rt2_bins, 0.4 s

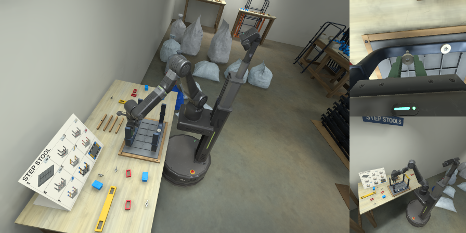R 468 362 100, 0 0 -100, 1 -100 0, 27. Base. Camera 225 1137 1047, -1 -73 -68, -98 -13 16

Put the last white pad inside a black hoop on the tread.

0 128 128 106 128 128 128 254 128 128 128
